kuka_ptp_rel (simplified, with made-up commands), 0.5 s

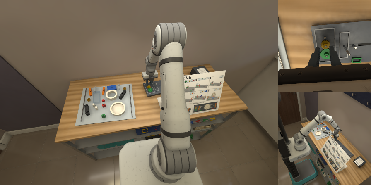R joints 4 44 99 0 37 -11, 619 -38 71, 0 0 -100, 11 -99 0, 24. Torso joints 598. Base. Head -9 52. Camera -2 138 763, 61 -9 -78, -15 -99 0

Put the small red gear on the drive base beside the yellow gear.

PTP_REL {A1 -11.70, A2 -4.46, A3 3.56, A4 -0.03, A5 0.86, A6 -7.07}
GRIP(27.8)
